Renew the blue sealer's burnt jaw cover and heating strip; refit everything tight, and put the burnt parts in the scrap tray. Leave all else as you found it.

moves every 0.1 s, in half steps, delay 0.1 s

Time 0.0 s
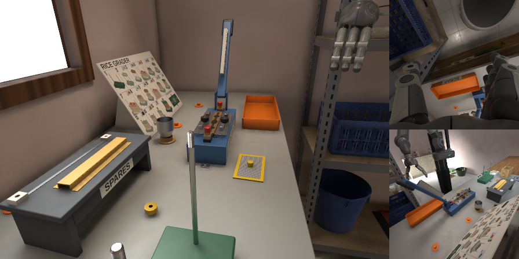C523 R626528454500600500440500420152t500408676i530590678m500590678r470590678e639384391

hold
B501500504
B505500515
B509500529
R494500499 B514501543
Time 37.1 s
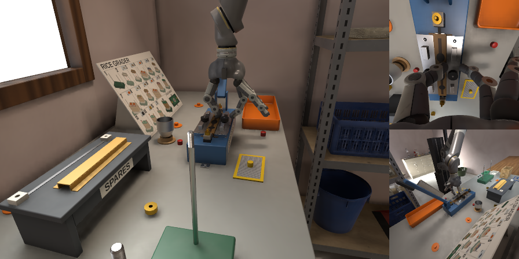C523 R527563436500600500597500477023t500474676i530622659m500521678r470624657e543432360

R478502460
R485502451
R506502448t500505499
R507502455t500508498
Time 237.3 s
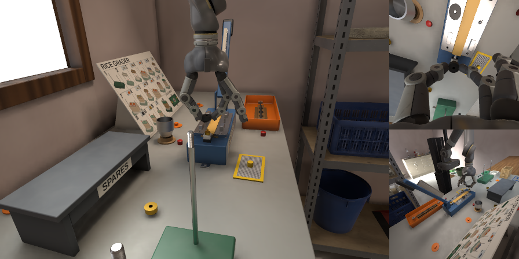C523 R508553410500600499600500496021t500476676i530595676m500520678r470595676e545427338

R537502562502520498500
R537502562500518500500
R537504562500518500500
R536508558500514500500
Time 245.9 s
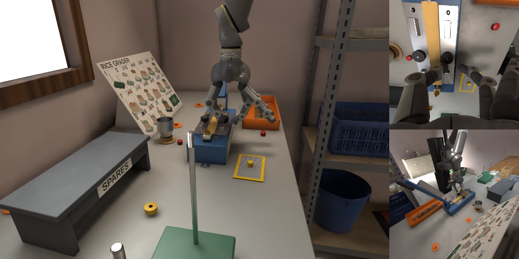C523 R522563426499600499598501478025t500473676i530623659m500522678r470624657e541433351

Rt500501500
R509500507
Rt500504499
R505502507t500506499
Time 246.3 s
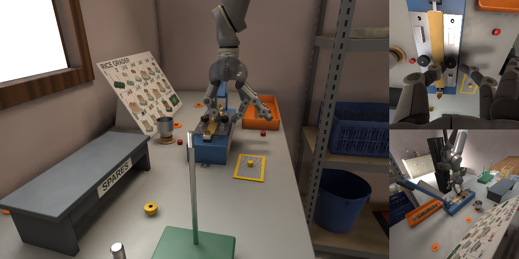C523 R522563428499600499598501478030t500470677i530622659m500523678r470624657e540434352

R508502517t500507499
R514502530t500508498
R527502538t500509498
R530502541t500510497
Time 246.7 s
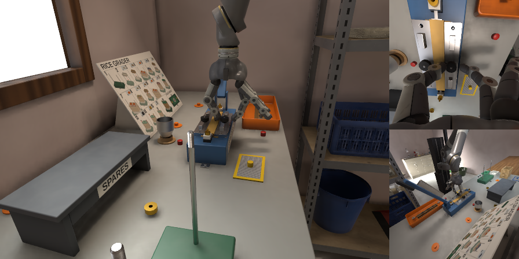C523 R524563433499600500597501478030t500470677i530622659m500523678r470624657e540435356

R487502532t500511497
R436500519t500507498
R449502490t500499501
R491500466t500496501
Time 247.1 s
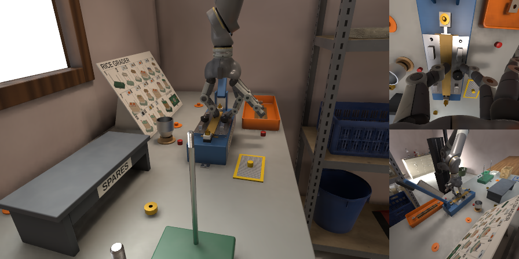C523 R517564437500600499597500477021t500479675i530622659m500524678r470624657e537439358

R506498460t500495501
R492500456m500498499
R474500458m500495498
R473500462m500491497
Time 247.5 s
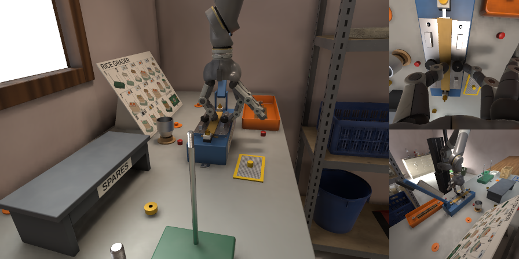C523 R517563429500600500597500477033t500475676i530622659m500531680r470624657e538437351

R517500468m500489497
R564500479m500492498
R550500505m500499500
R511500534m500502501
